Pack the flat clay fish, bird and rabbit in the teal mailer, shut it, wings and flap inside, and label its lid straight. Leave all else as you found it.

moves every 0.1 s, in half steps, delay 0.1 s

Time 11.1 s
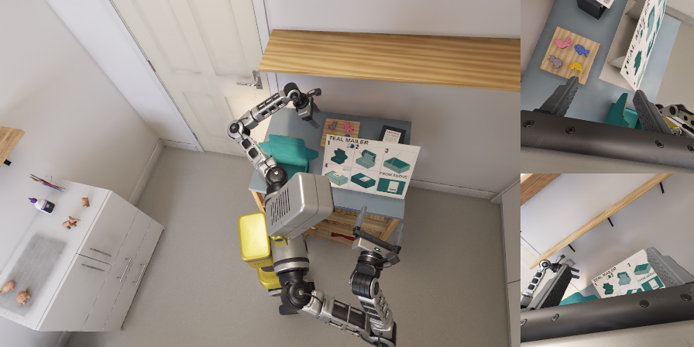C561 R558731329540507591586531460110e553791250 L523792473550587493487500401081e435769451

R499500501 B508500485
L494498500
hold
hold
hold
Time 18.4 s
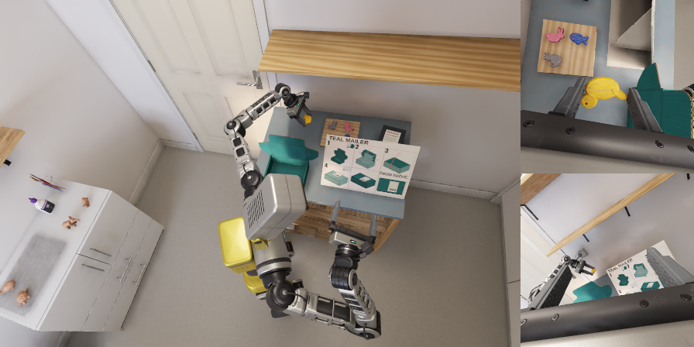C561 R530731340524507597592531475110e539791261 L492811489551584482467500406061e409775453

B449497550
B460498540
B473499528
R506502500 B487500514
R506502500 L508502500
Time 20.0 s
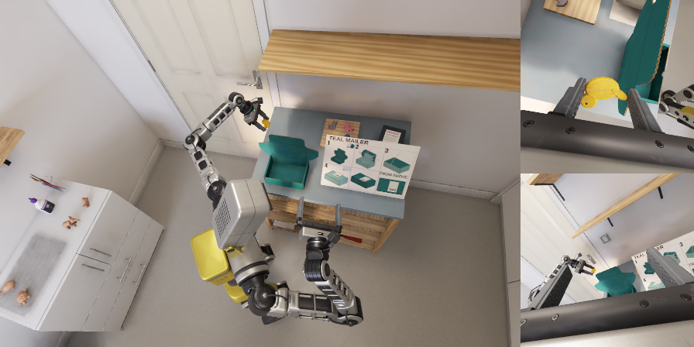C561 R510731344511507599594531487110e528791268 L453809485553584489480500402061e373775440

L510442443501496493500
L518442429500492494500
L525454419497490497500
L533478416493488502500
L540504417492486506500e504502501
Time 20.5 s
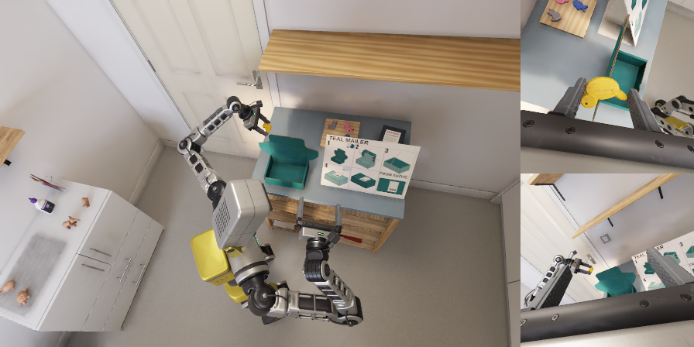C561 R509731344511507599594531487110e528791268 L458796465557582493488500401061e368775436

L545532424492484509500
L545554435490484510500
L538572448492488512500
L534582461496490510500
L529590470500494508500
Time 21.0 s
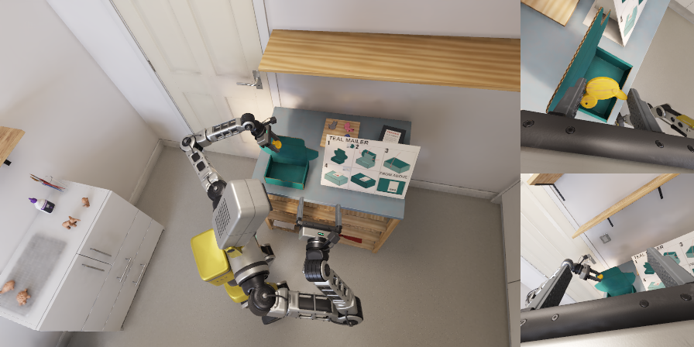C561 R510731344511507599594531487110e529791268 L470812449549587494501493400061e372774440

L524594478502496507500
L518598487503498506500
L514598494506500503500
L511596500507504501500
L507588501508506500500
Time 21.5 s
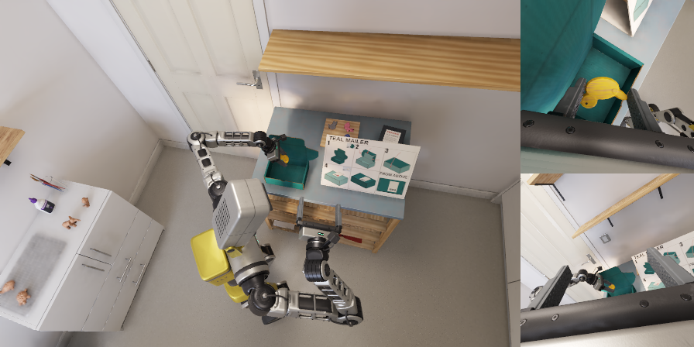C561 R509731344511507599594531487110e529791268 L475839446545589498502496400061e380774444

L503566503
L500540503504502498500
L500518503
hold
hold
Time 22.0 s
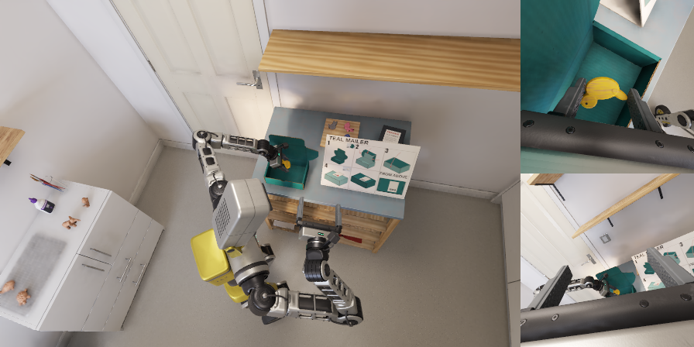C561 R510731344511507599594531487110e529791268 L475849446546589500500500400061e383775445

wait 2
L506510503500500506500
L511526503500502511500
L516548501502502516500
L517566502502502516500
L510576501502502510500e556516514
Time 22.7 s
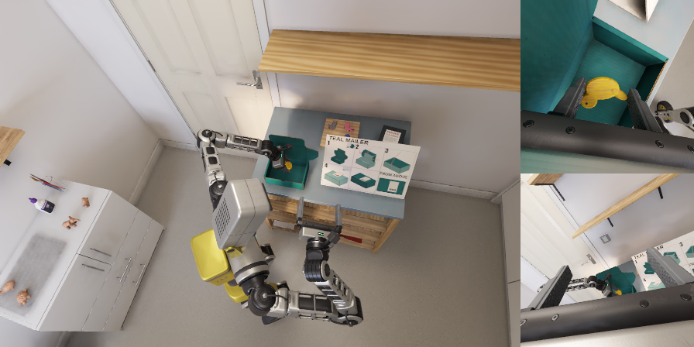C561 R510731344511507599594531487110e529791268 L478857446538593500499500400061e393778448

L503576500e544512509
L501564501500500500500e531512505
L500552500
L500534500
L500516500500500500511
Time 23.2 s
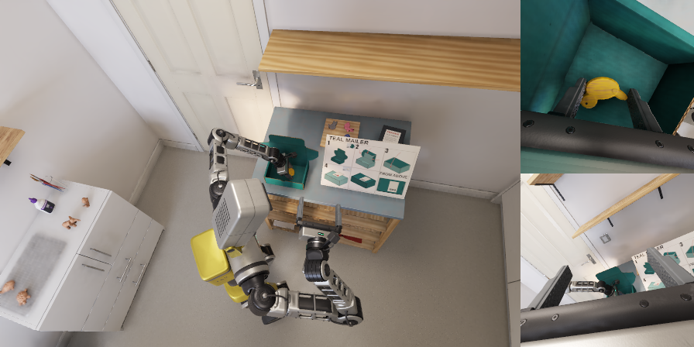C561 R510731344511507599594531487110e528791268 L479874447535594499498500400061e401781450

L500504500
hold
hold
L500500500
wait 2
L499488499
L497470500
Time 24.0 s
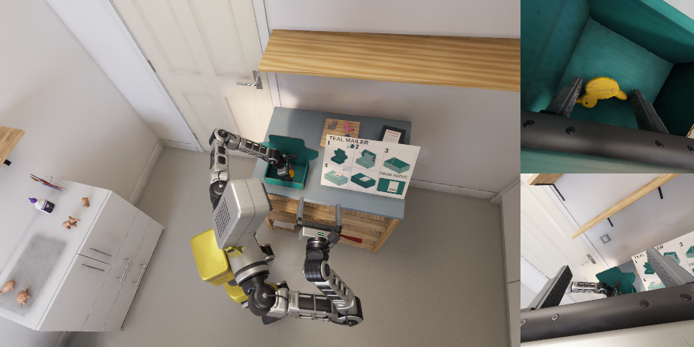C561 R510731344511507599594531487110e528791268 L479875447535594499498500400072e401781450

L497444500
L494426500
L493414499501500499500
L491410497
L486406495501500496500
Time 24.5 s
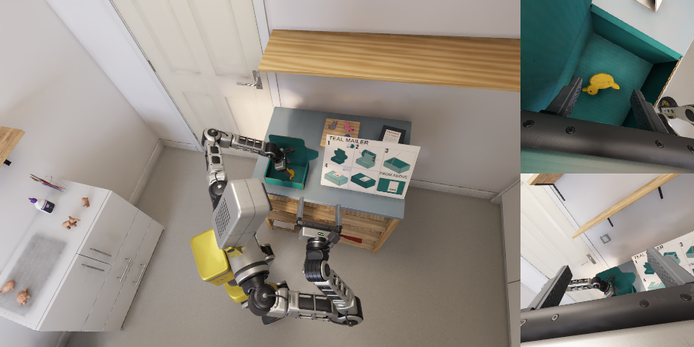C561 R509731344511507599594531487110e528791268 L477854446536593500498501400072e391776448

L479406493503500494500
L473406494504498493500
L473404494504496493503
L474404498503496491500
L476404505501494490500e457504476
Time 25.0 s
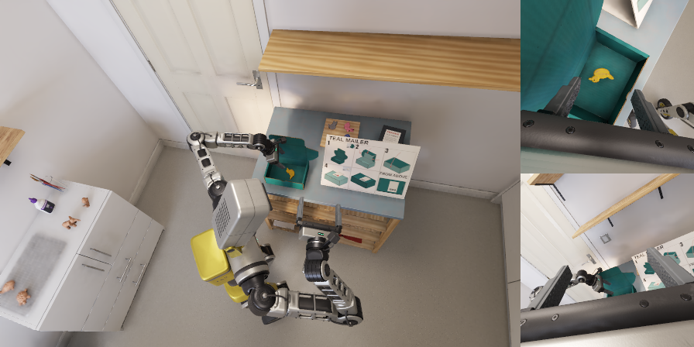C561 R510731344511507599594531487110e528791268 L470828445542591504501505400075e375773441

L479404513500492492500e470508479
L484404523500492492500e481510488
L488412541497490492500
L494424558494486492503
L500444578494486492500
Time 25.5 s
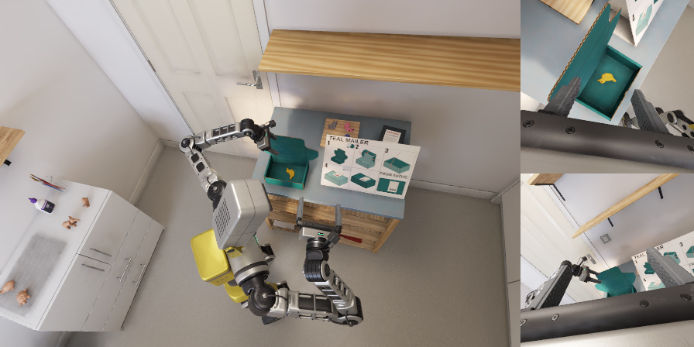C561 R509731344511507599594531487110e529791268 L466803454549587507511502401078e371775438

L505468590497488492500
L508494596498490493500
L508512599500492494500
L507528597500496494500
L506538595501498496503
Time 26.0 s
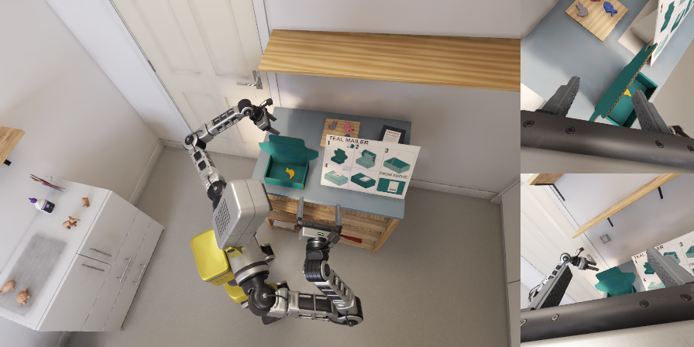C561 R510731344511507599594531487110e529791268 L468802480554584509518499402078e376774442

L506542589503500497500
L506544580504500496500
L503536561504500496500
L501524537
L500512517
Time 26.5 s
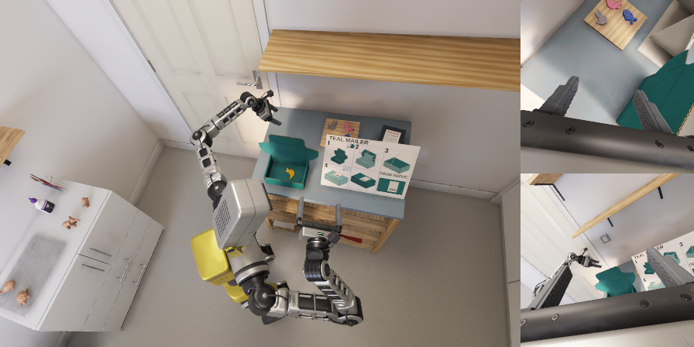C561 R509731344511507599594531487110e529791268 L469811498557582510518500402081e383773445

hold
hold
hold
B504500497
B514500487
B527499473
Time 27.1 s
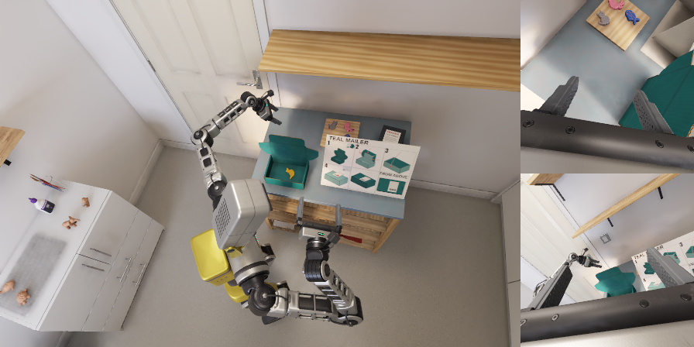C561 R510731344512507599594531486110e530791268 L470811499557582510518500402081e388773447

L508502500 B541498459
R507502498 L508502500 B551498450
B557498444
L503502500 B559497442
L501500499 B558497443
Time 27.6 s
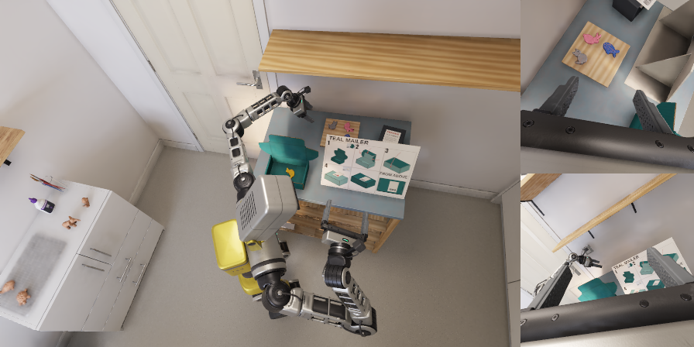C561 R537731337529507595590531470110e544791257 L526812496558582500500500400081e439773460

B552497449
B542498458
B530499470
L493496502 B516500484
R494498503 L492498503
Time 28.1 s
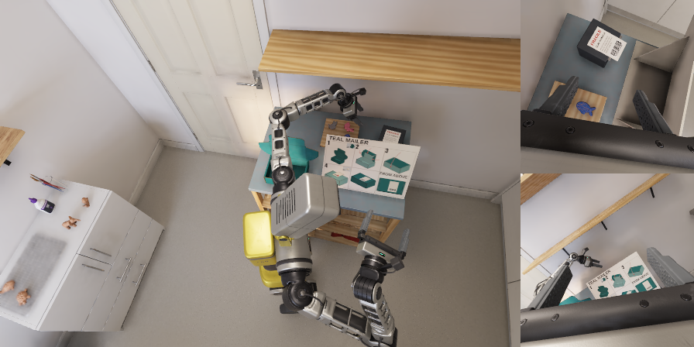C561 R562731325544507590584531456110e553791247 L575812484556582491484500401081e478773463

R494498503
hold
hold
hold
hold
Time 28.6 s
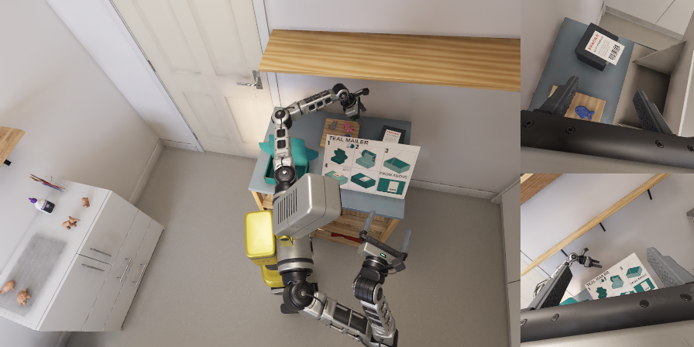C561 R561731326544507589584531456110e553791248 L575812485557582491484500401081e476773463

hold
L495512509501492501500
L486526520503482503503
L475548535506466500500
L469570545508454494500
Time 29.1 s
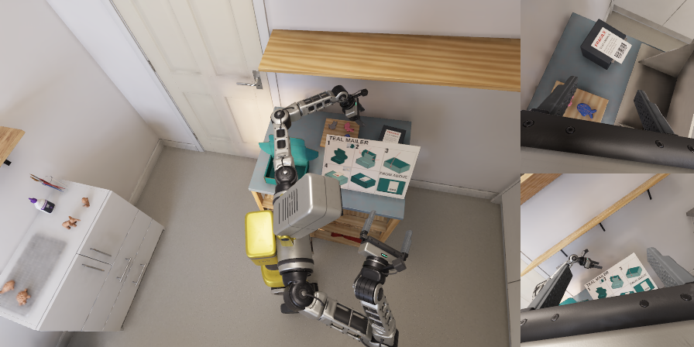C561 R561731326544507589584531456110e553791248 L572817489557582501498503400084e473774463

L466584547504448487500
L469590547502448483503
L474590547498452484500
L477588550494454489500
L482586557493458499500
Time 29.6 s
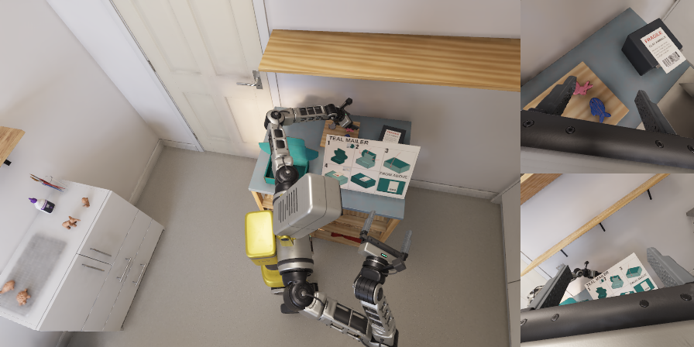C561 R561731326544507589584531456110e553791247 L564841502559575529544500410087e469773462

L484578557494464506500
L490556546495474509500
L494534530496482507503
L498516514
L499504504500498503500
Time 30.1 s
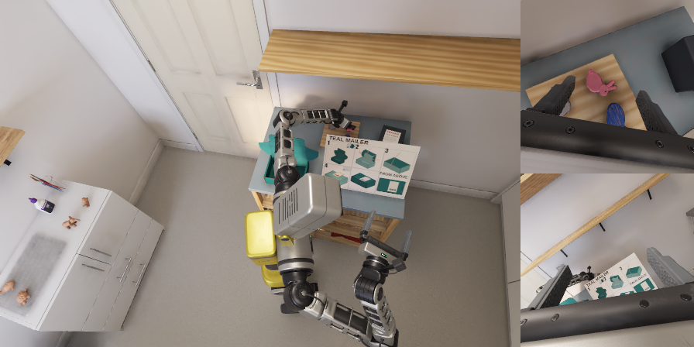C561 R561731326544507589584531456110e553791247 L561855512548580537562499422090e479776463

hold
hold
hold
hold
L503508503
L507520507
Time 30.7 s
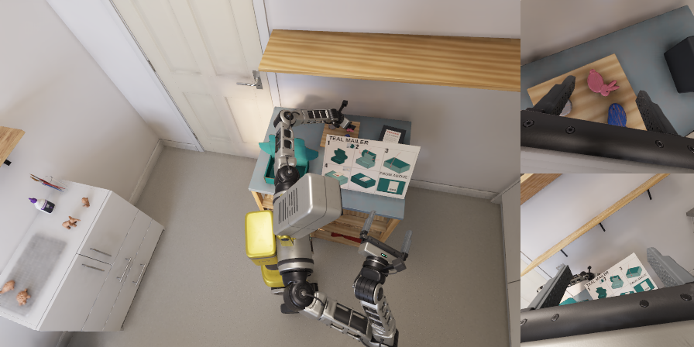C561 R561731326544507589584531456110e553791247 L562855512547580537562500422090e479776463

L513536512
L517548517
L517552517
L516550515
L510542510
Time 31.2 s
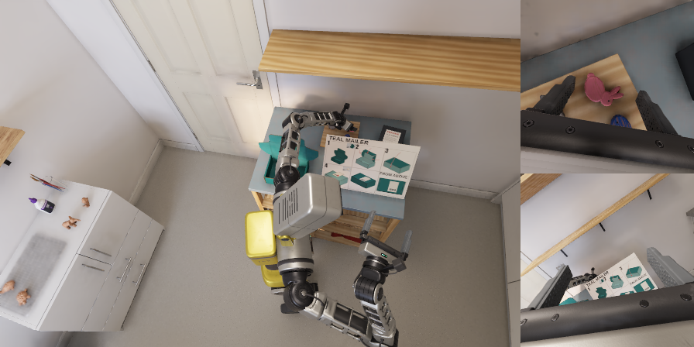C561 R561731326544507589584531456110e553791247 L566868516547580537562500421090e491783462

L506532506e525516491
L502522504e517512494
L501512501e507506496
L500506500e504502498
hold
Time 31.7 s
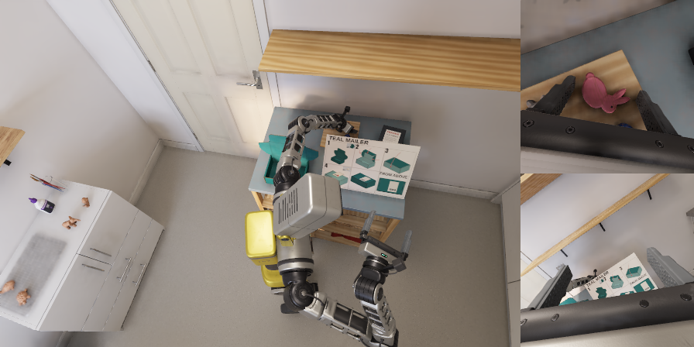C561 R561731326544507589584531456110e553791248 L567873517547580537562500421090e495786460

hold
L500500500500500500467
hold
hold
hold
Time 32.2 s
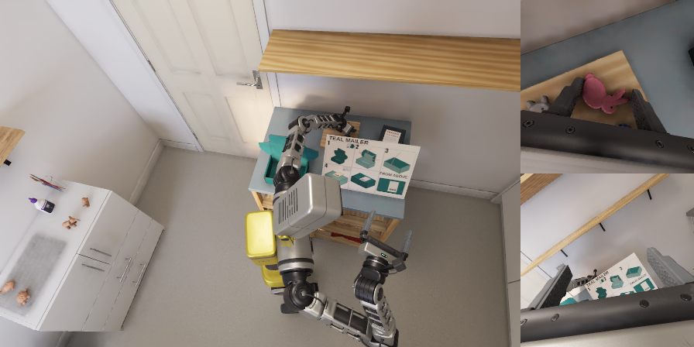C561 R561731326544507589584531456110e553791248 L567873517547580537562500421069e496786460

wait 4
L497500500
hold
hold
hold
L500490500
L500476500
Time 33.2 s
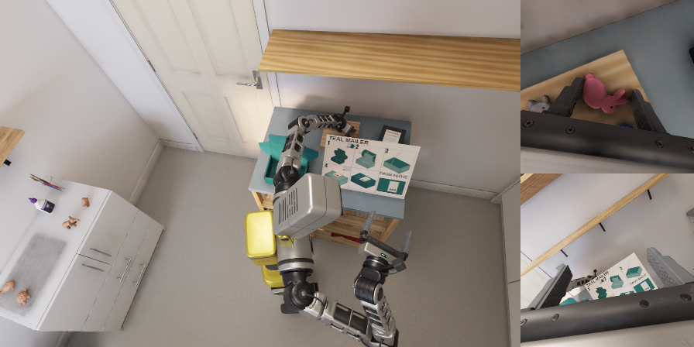C561 R561731326544507589584531456110e553791248 L566872517547580537562500421069e495786461

L500454500
L501434496500502500500
L504420484500508500500
L506414470500516500500
L510412454499524501500
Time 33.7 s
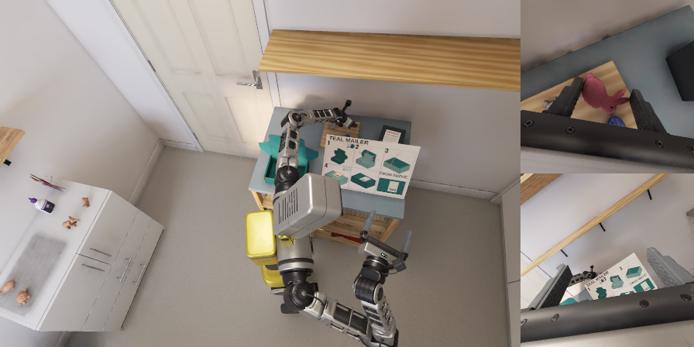C561 R561731326544507589584531456110e553791248 L567854514549580535557500418069e484778463

L516410443497530503500
L515410437499534504500
L514412436499534504500
L514412436497534503500
L515412435497534503500
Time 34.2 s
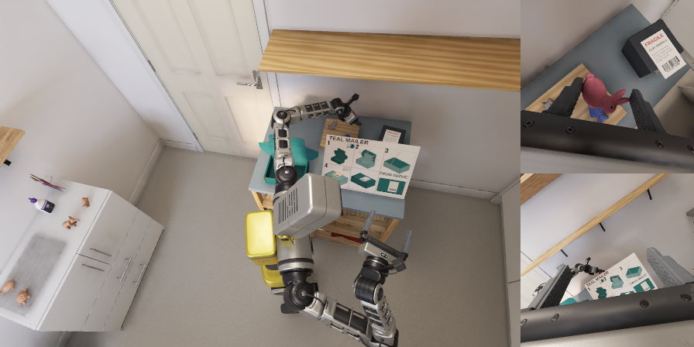C561 R561731326544507589584531456110e553791248 L571830498555582518531501405069e474774463

L515414437499532501500
L513420443499530501500
L510440457497524503500
L508464472499516501500
L505484486
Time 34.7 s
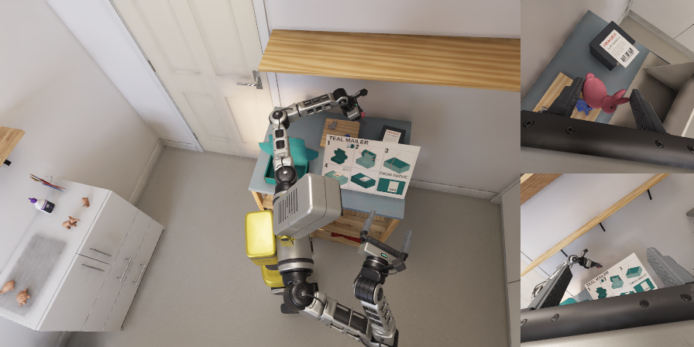C561 R561731326544507589584531456110e553791248 L573812485556583504507500400069e474773463

hold
hold
L500500500
B499500501
B492500508
B479500521
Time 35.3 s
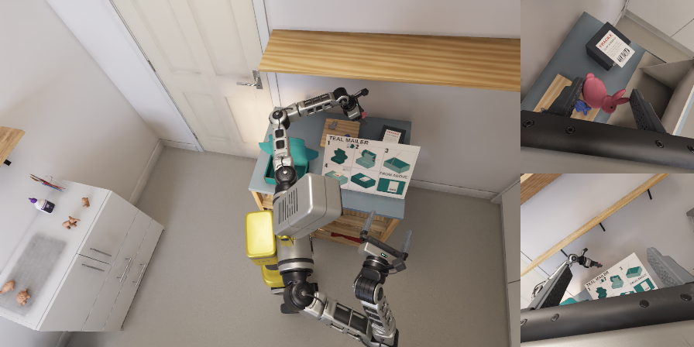C561 R561731326543507590585531457110e553791248 L572811485556583504507500400069e471773463

L493498502 B465499536
B453498548
R494498500 B445497556
R497500500 L497498500 B441497560
B441497560
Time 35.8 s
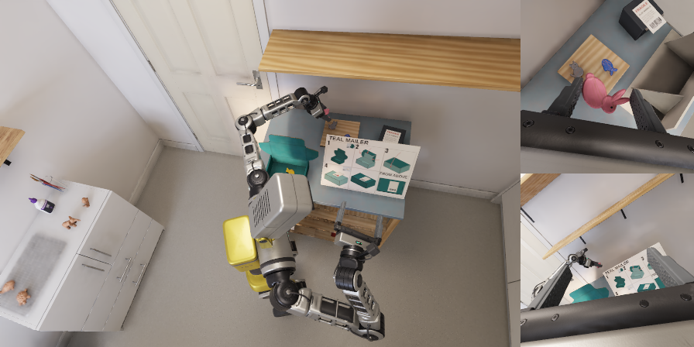C561 R534731339526507596591531473110e542791261 L516811497554583514525500403069e422773457

B446497556
B454497548
B465498537
L506502500 B478499523
L507502501
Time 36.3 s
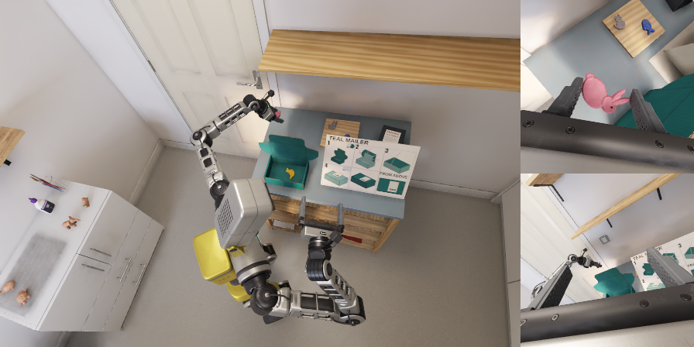C561 R509731345510507599594530488110e530791269 L465811498552582523541500409069e380773443

R507502501 L508502500
hold
hold
hold
hold
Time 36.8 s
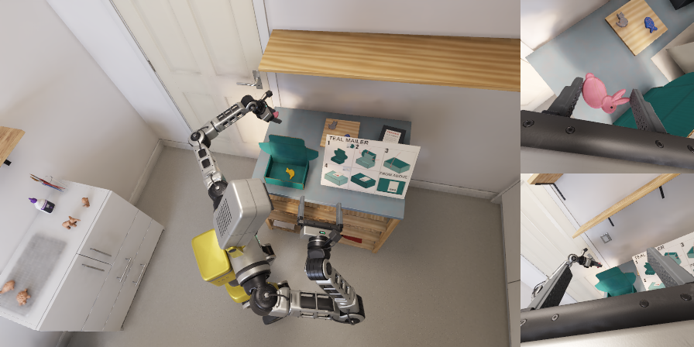C561 R510731345510507599594531488110e530791269 L467811498551583523541500409069e380773444

hold
L501492487500502500500
L501482470500506500500
L502466446500510500500
L505456425500512500500
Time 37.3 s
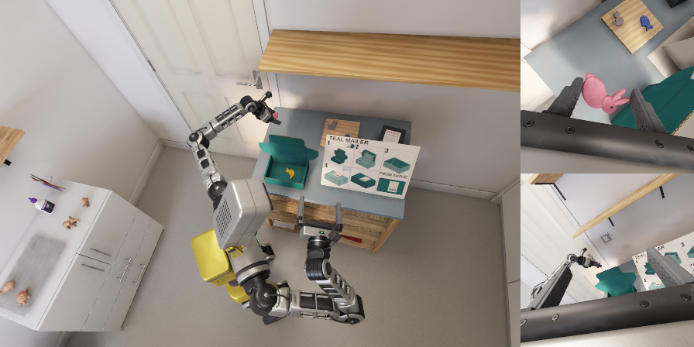C561 R510731345510507599594531488110e530791269 L467807492552583521537500407069e378773442

L502454411500516503500
L499458402499520504500
L495466398497522506500
L492480396497524509500
L485508397496526513500
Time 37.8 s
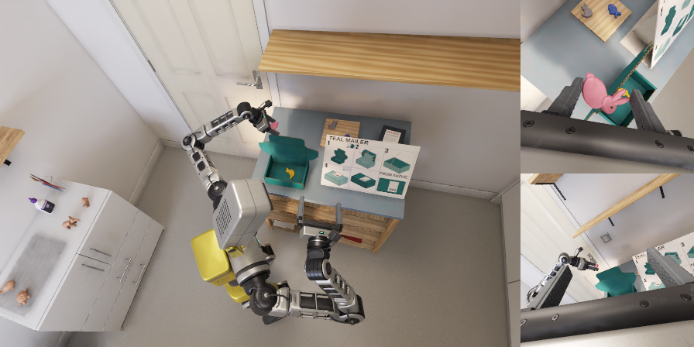C561 R510731345510507599594531488110e530791269 L466797465551585512520502402069e372773439

L479538406496526516500e483504492
L476566427495524517500e481506491
L478586448495520514500e481502488
L482600469496514510500e480498489
L488604483497510506500e487498493
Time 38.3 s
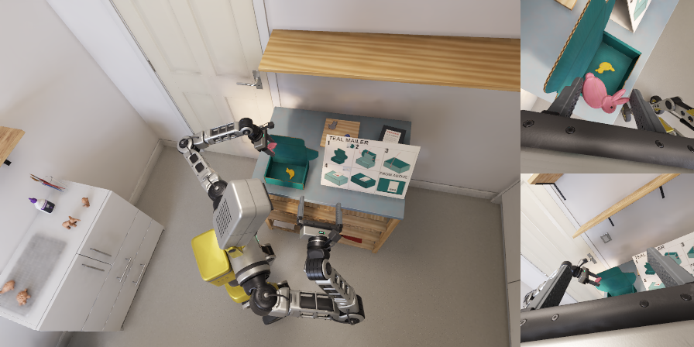C561 R510731345510507599594531488110e530791269 L461816448541591500500500400069e367773436

L494604494
L500602500500502497500
L506598506501500493500
L507590510501500493500
L506568508503498494500
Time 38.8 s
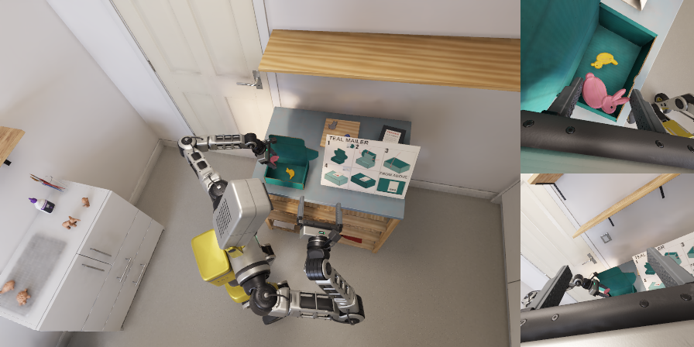C561 R510731345510507599594531488110e530791269 L461843448543590498497499400069e369772437

L506542506501498496500
L503520503
hold
hold
hold
L500498500501500499500
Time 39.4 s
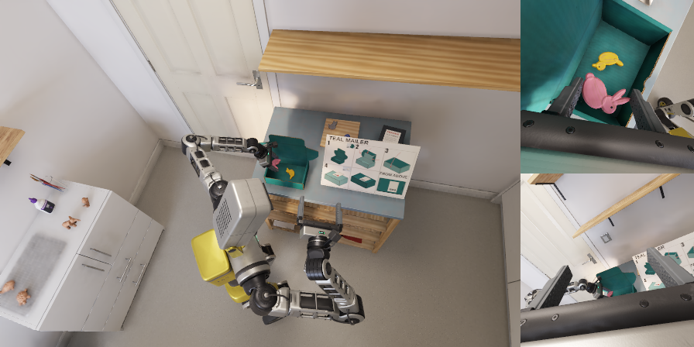C561 R510731345510507599594531488110e530791269 L462849449545589499498500400069e371773438

L500500500
L506510500502500504500
L513524501500498508500
L518544501500496514500
L520560500500498517500
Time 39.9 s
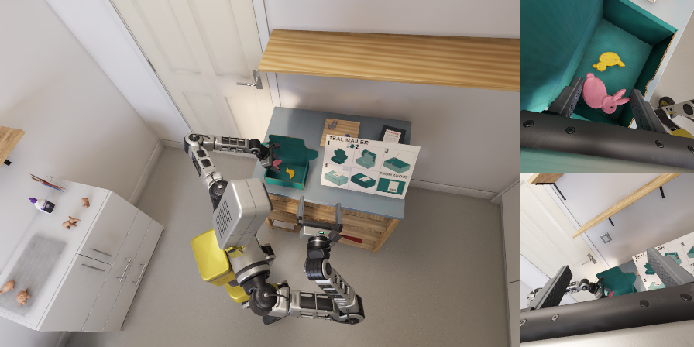C561 R510731345510507599594531488110e530791269 L464854449540592500500500400069e377774442

L514570500
L506572500
L499560499
L499546499
L500530500
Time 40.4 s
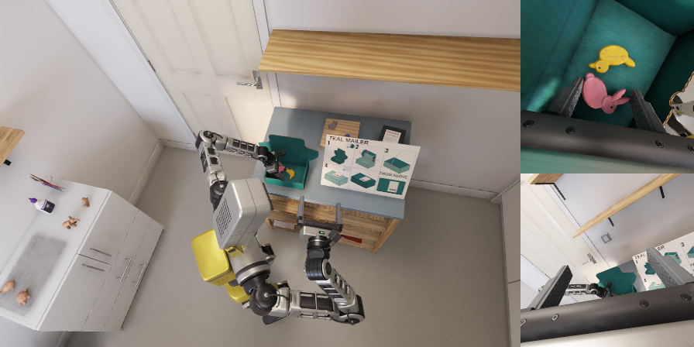C561 R510731345510507599594531488110e530791269 L466872449536593500499500400069e388778446

L501516501501498501511
L500506500
L499502499500500500500
hold
hold
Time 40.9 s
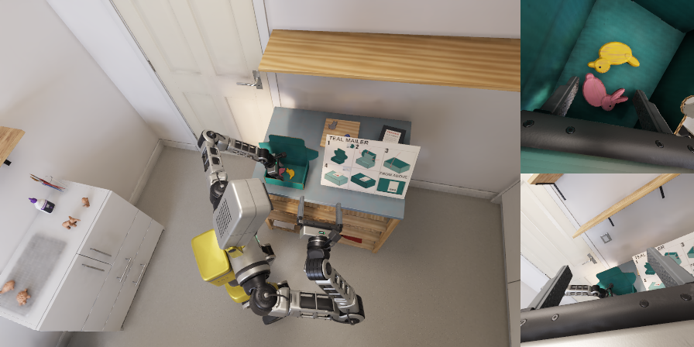C561 R510731345510507599594531488110e530791269 L466874449536593501500501400080e389779447

hold
hold
hold
L503500503
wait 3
L499486499
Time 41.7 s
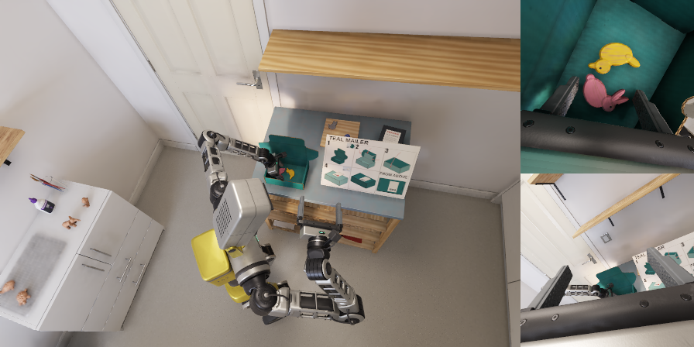C561 R510731345510507599594531488110e530791269 L466874449536593501500501400080e389779447

L499470499
L496446499499500501500
L494428500
L490416499
L484412499503500503500
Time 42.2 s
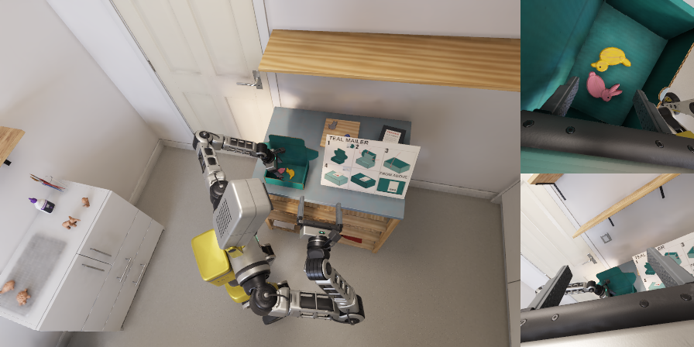C561 R510731345510507599594531488110e530791269 L465858449535594500500500400080e381775444

Re500500500 L473414499504498507500e451494476
L462416499507498510500
L455418501509496508500
L451420505509496505503
L455420515504496498500
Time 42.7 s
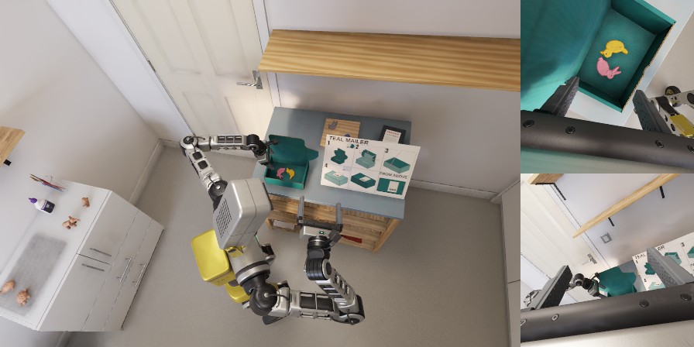C561 R510731345510507599594531488110e530791269 L454835449529595508503507400083e367773436

L461420529500494492500
L471428550495494485500
L479438568495494482500e478512479
L486452581495494482500e494514494
L492460589495492482500e507510507
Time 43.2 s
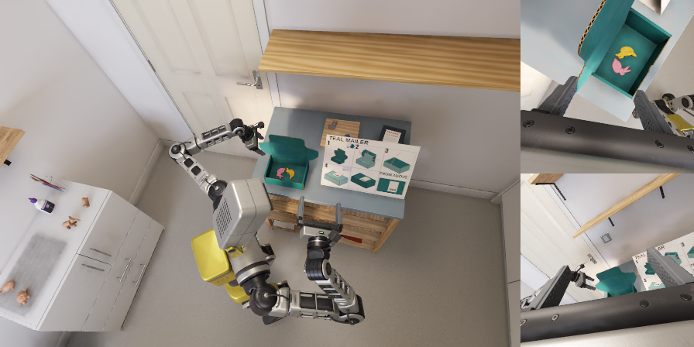C561 R510731345510507599594531488110e530791269 L447816464542591507509504400083e359775429

L495468595495492485500
L498474595498494487500
L499480593498494490500
L499484588500492492500
L499490565
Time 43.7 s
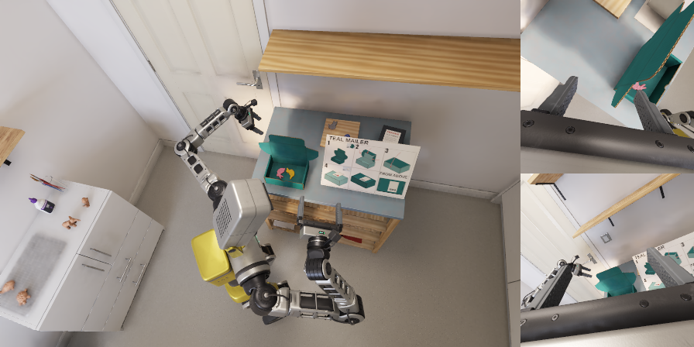C561 R510731345510507599594531488110e530791269 L446809489552585507515499401083e367775435

L500494541503496497500
L499498518501498499500
L500500506
hold
L500500500
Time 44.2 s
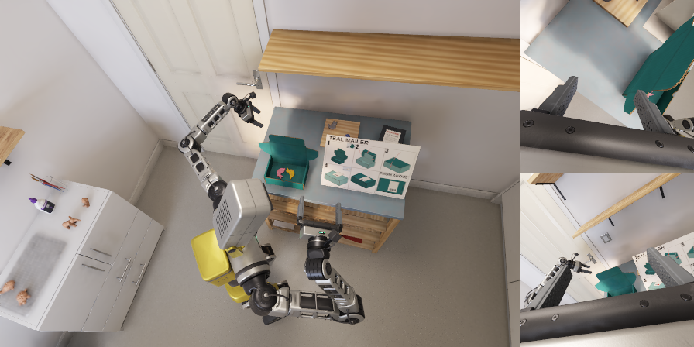C561 R510731345510507599594531488110e530791269 L446808495553585509517500401083e369774437

B501500499
B508500492
B521500479
L507502501 B535499464
B547498453
L507502498 B555497445
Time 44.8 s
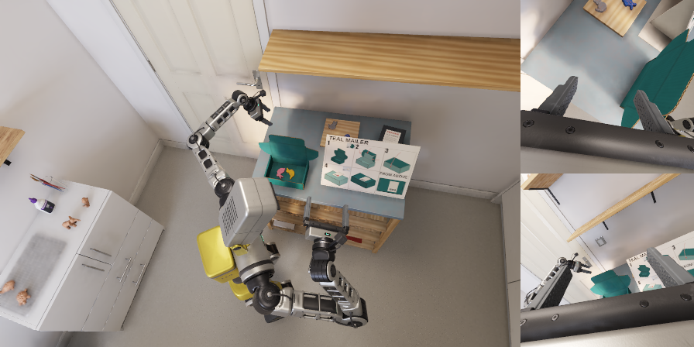C561 R521731343518507598593531481110e537791264 L469808497554584505509500400083e394774447

R503500497 B559497440
B558497440
B554497445
B546498453
B534498465
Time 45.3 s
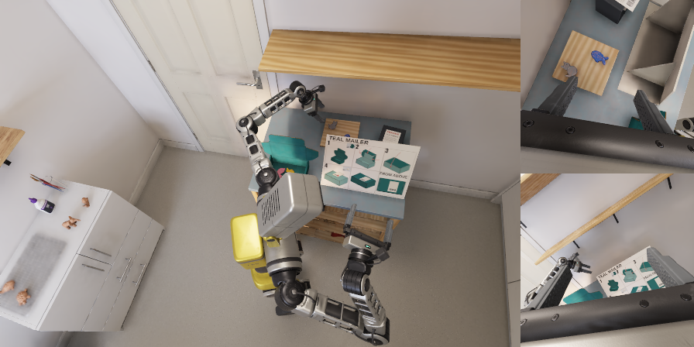C561 R554731330539507592587531461110e551791251 L536809492553585493487500401083e450774460

L496498502 B520499479
R493498502 L493496502
L492498503
hold
hold
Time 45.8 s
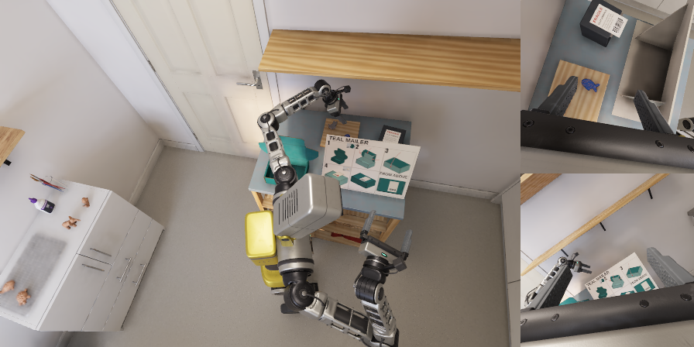C561 R560731326543507590585531457110e553791248 L551808489553585490482500402083e459774461

hold
L501500499
hold
hold
L501514501500500497500
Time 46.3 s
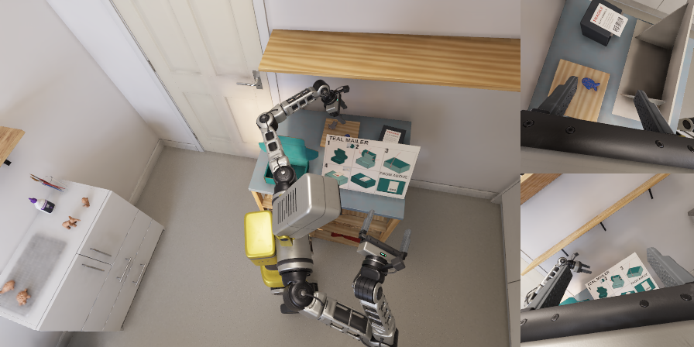C561 R561731326544507590585531457110e553791248 L551808488553585490482500402083e459774461

L504530504500500492503
L506554511500500489500
L507574515501500487500
L508588518503498491500
L506592520504494498500
